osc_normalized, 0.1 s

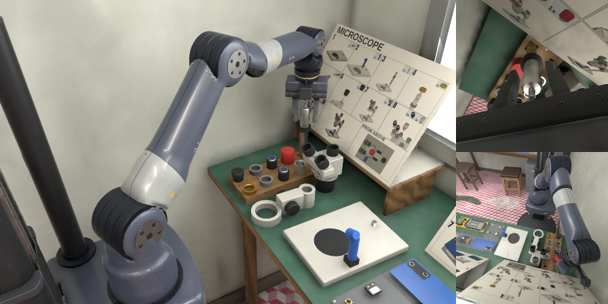R 630 219 160, 0 0 -100, 78 -63 1, 42. Base. Camera -2 -611 766, 34 75 -57, 89 -45 -6

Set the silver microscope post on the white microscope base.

[0.000, 0.000, 0.000, 0.000, 0.000, 0.000, 0.95, 0.000, 0.000, 0.000]
